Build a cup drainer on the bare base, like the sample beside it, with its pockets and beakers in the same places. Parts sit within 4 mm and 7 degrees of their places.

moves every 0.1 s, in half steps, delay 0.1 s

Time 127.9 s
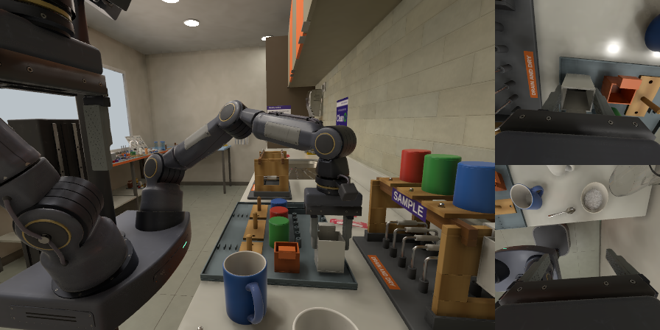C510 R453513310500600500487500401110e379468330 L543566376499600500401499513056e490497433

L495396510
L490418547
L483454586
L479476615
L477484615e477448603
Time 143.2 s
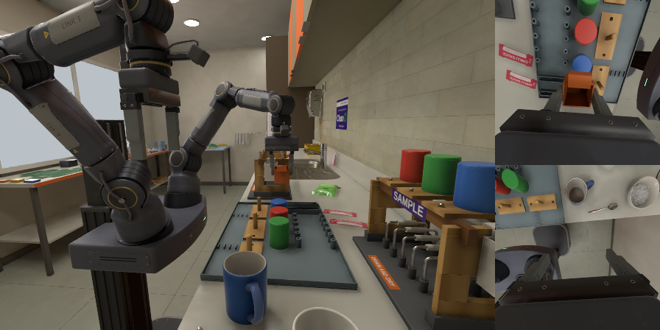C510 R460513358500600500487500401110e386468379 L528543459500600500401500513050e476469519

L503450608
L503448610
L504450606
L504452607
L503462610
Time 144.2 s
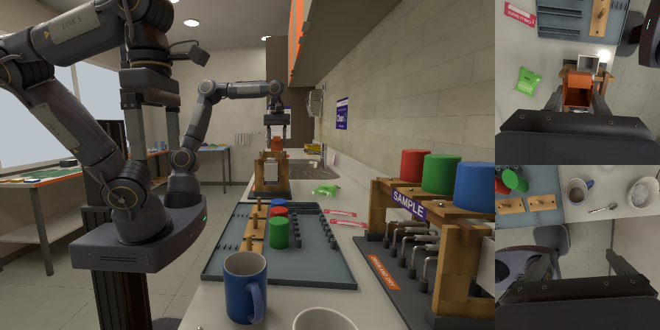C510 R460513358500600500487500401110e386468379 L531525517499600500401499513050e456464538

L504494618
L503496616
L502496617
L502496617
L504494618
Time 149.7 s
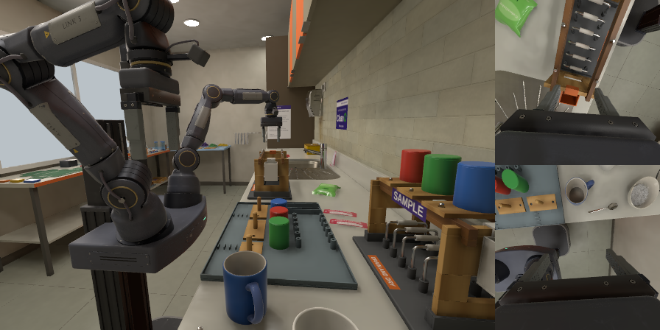C510 R460513358500600500487500401110e386468379 L530528565499600500401499488066e455466544

L476506391498464501500
L476506387498464501497
L475504388500462500500
L474504392500464500497
L475506390500462500500
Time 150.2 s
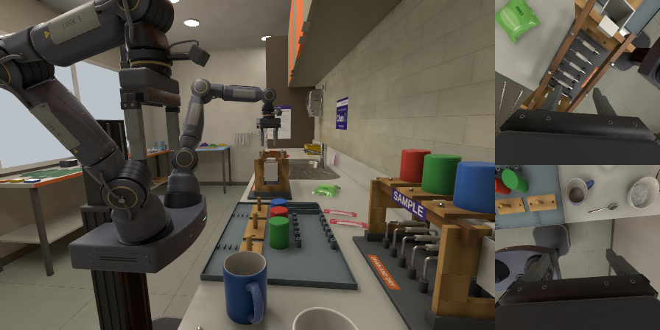C510 R460513358500600500487500401110e386468379 L524529537499600500410500457057e446462540

L475506390498462501497
L475506390498462501500
L475506390497464499497
L476506391499464498500
L475506390500462500497
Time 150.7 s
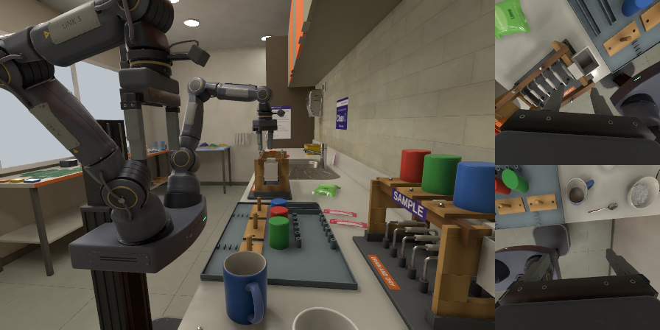C510 R460513358500600500487500401110e386468379 L518531511500600500426500432051e445461538

L476504391498464501500
L477508393498464501497
L478526402498462501500
L479548412500462500497
L482570425500464500500
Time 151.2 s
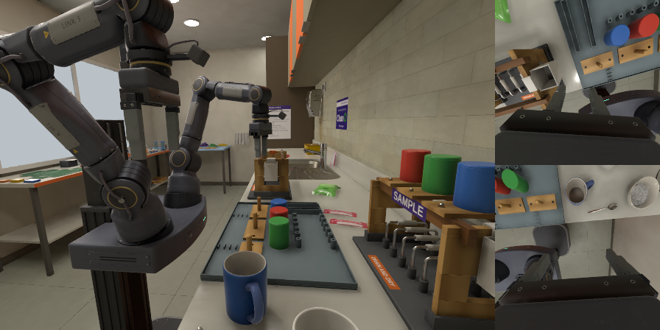C510 R460513358500600500487500401110e386468379 L512535483500600500452500412042e452461533

L487582437498464501497e550510475
L485592439498462501500
L487592443497464499497
L488582457499474498500
L493566477499486498497
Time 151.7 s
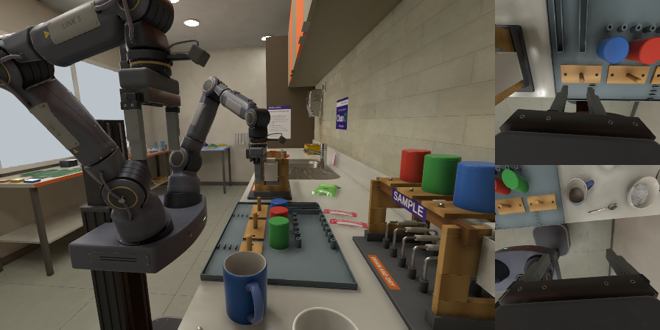C510 R460513358500600500487500401110e386468379 L508558467500600500482499402036e465464524

L497536493500494500500
hold
L499498503
hold
hold
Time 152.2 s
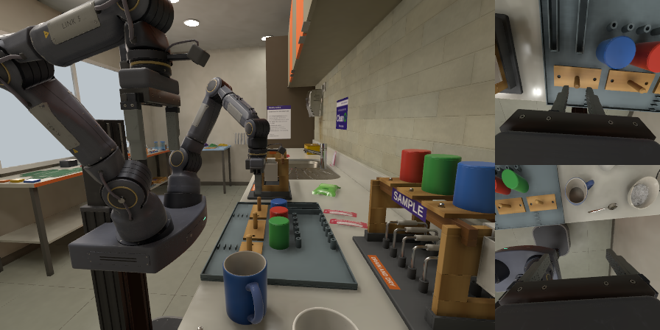C510 R460513358500600500487500401110e386468379 L508564465500600500486500401033e469466520

hold
hold
L499500503
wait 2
L497498503
hold
L499508503
L498524501
L498540501
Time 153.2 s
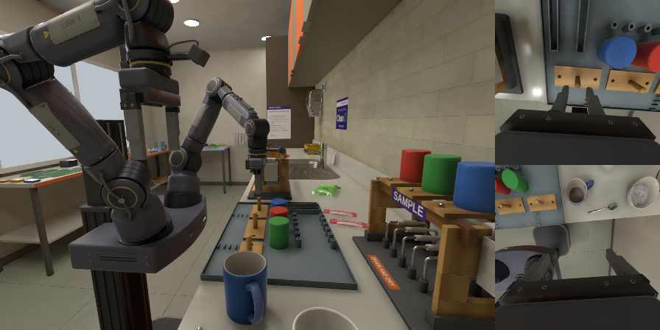C510 R460513358500600500487500401110e386468379 L508566465500600500486500401033e470466520

L498550501
L499552503
L499546503
L499532503
L500514500
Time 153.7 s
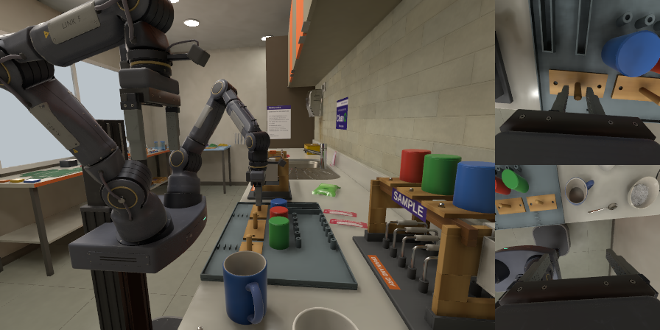C510 R460513358500600500487500401110e386468379 L508578465500600500486500401033e476469516

L498502501
hold
L498498501499498498467
hold
L498498501500500500500
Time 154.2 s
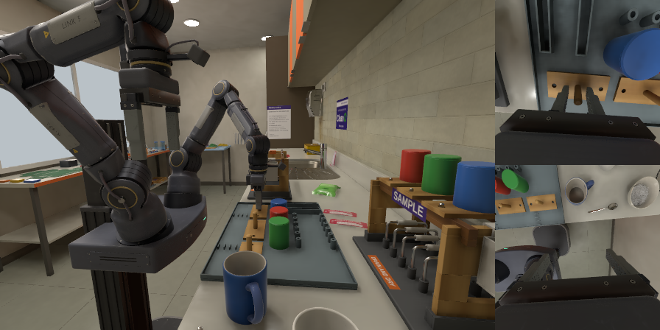C510 R460513358500600500487500401110e386468379 L508579465500600500487500401033e476469516

hold
hold
hold
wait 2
L499472503
L499440503
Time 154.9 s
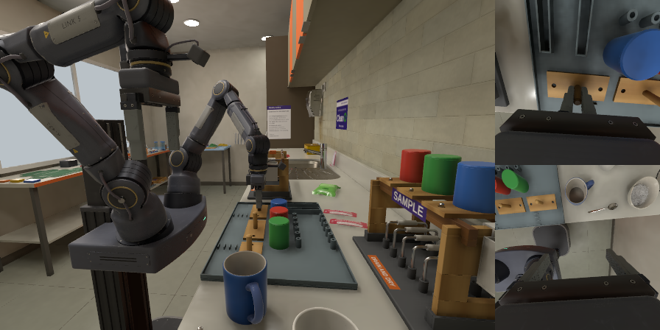C510 R460513358500600500487500401110e386468379 L508579465500600500487500401013e476469516

L499408503
L498396507500506500500
L501390519500518500500
L504394533500530500500
L507398540500536500500
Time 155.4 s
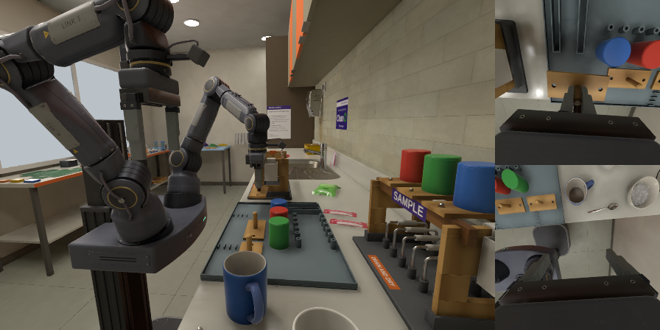C510 R460513358500600500487500401110e386468379 L508557467500600500481500402013e465464523

L507400542500538500500
L507400542500538500500
L509404546501538502500
L513430563501538502500
L517460584500538500500
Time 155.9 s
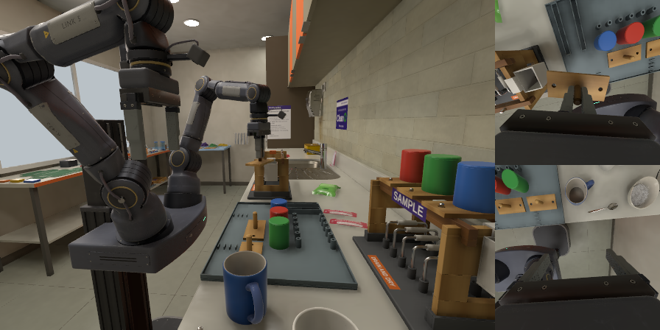C510 R460513358500600500487500401110e386468379 L511529479500600499447499415013e453461532

L520484597500538500500
L520492604502538499500
L521496607502540499500
L521496607502540499500
L523496607500540500500
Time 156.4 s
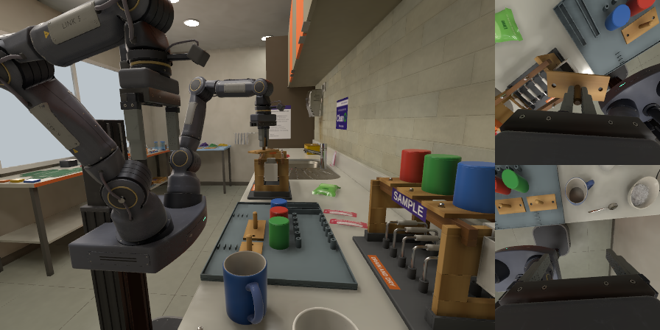C510 R460513358500600500487500401110e386468379 L517525504499600499421499438013e446461537

L523496605500538500500
L523494607499538498500
L521494607501540497500
L521496605502540499500
L521496607502540499500
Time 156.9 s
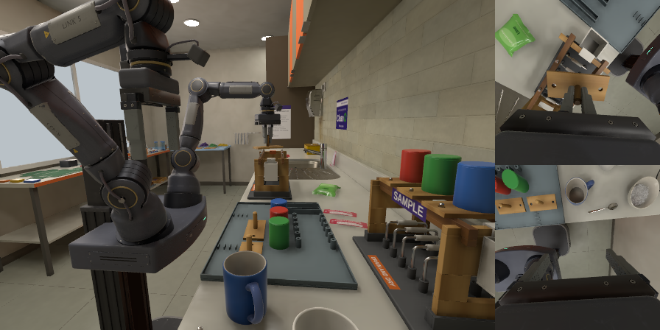C510 R460513358500600500487500401110e386468379 L523524532500600499405499469013e446462540

L523496605500540500500
L523494605502538499500
L523496607502538499500
L521500599502536499500
L513518574500528500500
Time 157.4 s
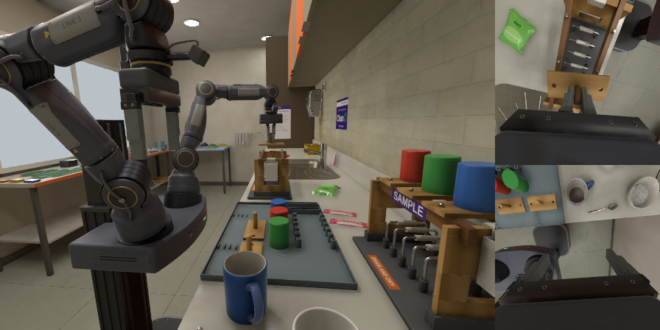C510 R460513358500600500487500401110e386468379 L530524559499600500400499502013e455466544

L506534543500518500500
L502526516
hold
hold
hold
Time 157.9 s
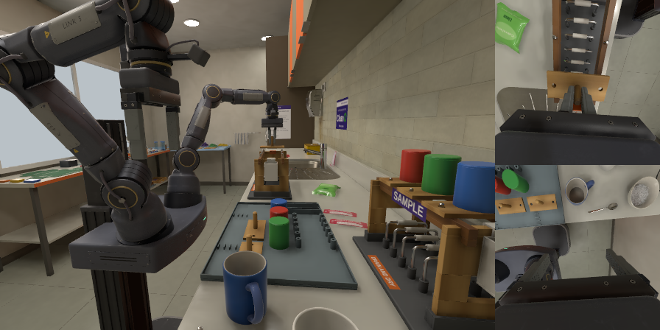C510 R460513358500600500487500401110e386468379 L532529567499600500401499513013e457468545

hold
hold
L497498497
hold
L499498496
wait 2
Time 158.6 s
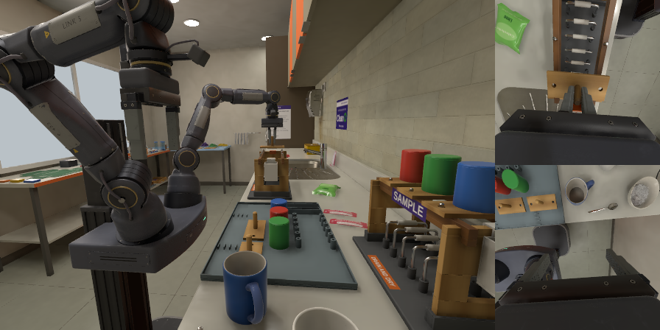C510 R460513358500600500487500401110e386468379 L532529567499600500401499513013e457468545

L498504501e498504507
L498510501
L498518501
L500520500
L498514501
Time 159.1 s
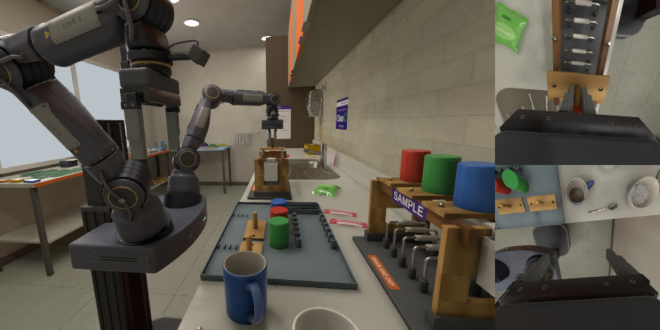C510 R460513358500600500487500401110e386468379 L532532567499600500401499513013e457469546

hold
hold
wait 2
L497504499
L497510499500500500514
hold
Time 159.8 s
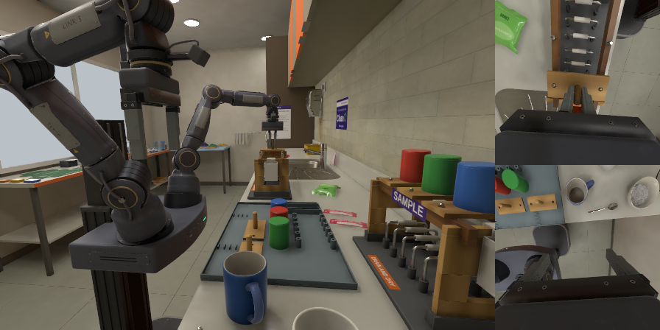C510 R460513358500600500487500401110e386468379 L532533567499600500401499513013e457469546

hold
hold
L498500501
hold
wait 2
L497468499
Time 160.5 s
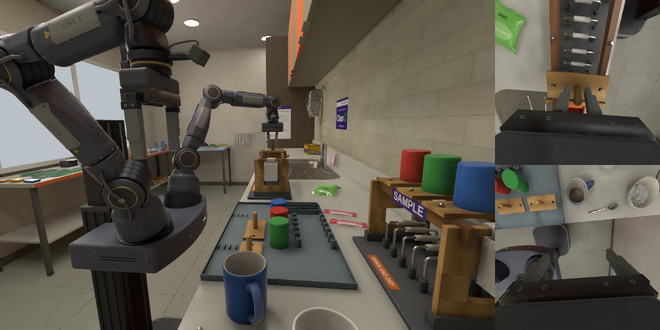C510 R460513358500600500487500401110e386468379 L532534567499600500401499513027e457469546

L497436499
L497406497
L496402489500496500505
L489440453500484500500
L483488415500474500500
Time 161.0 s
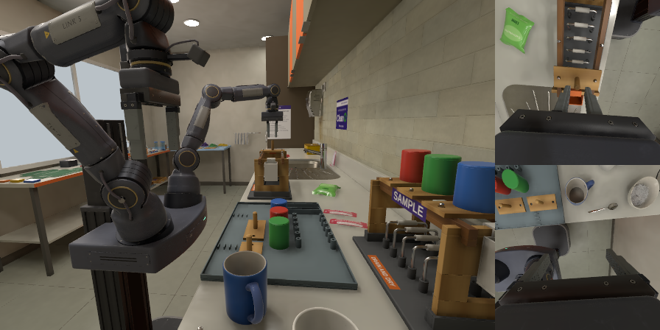C510 R460513359500600500487500401110e386468379 L532516565499600500401499511027e456467544

L476518391500468500500
L475526388500464500500
L474528392500464500500
L475530388500464500500
L475530390498464501500
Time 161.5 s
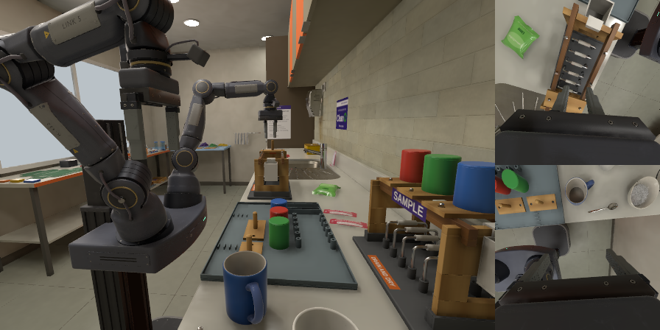C510 R460513358500600500487500401110e386468379 L527520541499600500401499484032e449463540

L477530389498464501500
L478528391499464498500
L477528389500464500500
L475530390498464501500
L476530391498466501500
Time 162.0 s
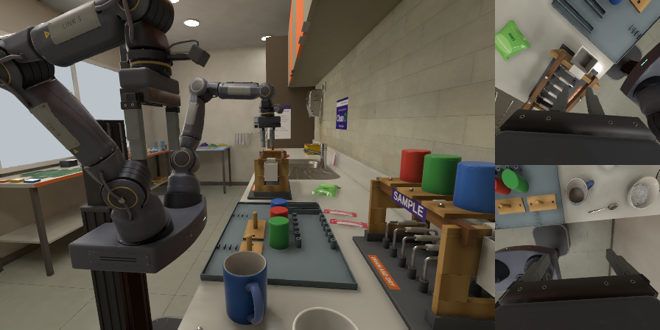C510 R460513358500600500487500401110e386468379 L520529509499600500413500451032e449462537

L476532391499464498500
L476534391500464500500
L477536393498464501500
L478538391498464501500
L477540393497464499500
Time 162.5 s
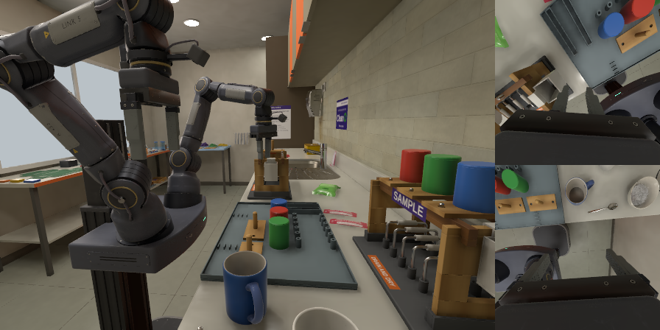C510 R460513358500600500487500401110e386468379 L514538481500600500432500427032e458463530

L477542395500464500500
L477544395500464500500
L477544395498464501500
L478542397497464499500
L478540397497464499500e540518425
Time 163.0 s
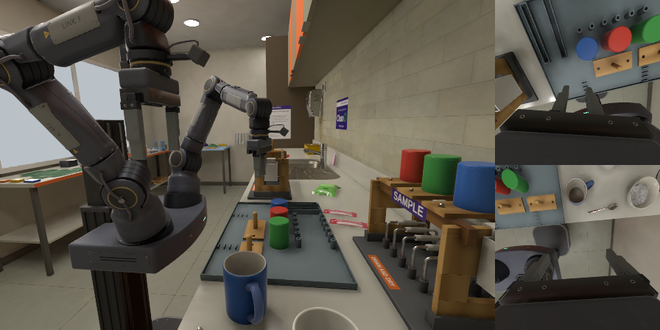C510 R460513358500600500487500401110e386468379 L508550453499600500458500409032e470465513

L477542393499464498500e537522417
L478544402500466500500
L482550425500474500500
L489548455497484499500
L495530482
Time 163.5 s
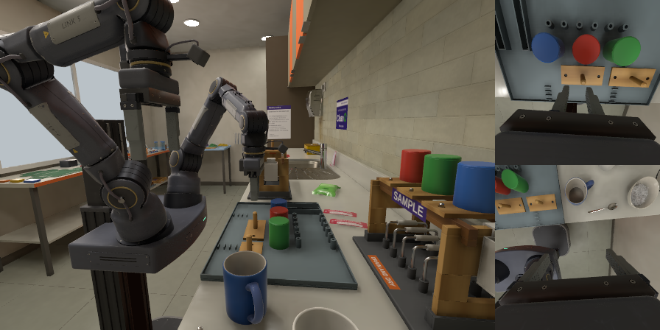C510 R460513358500600500487500401110e386468379 L503561430500600501484501401032e476470496

hold
L499500503
hold
hold
hold
L498498505
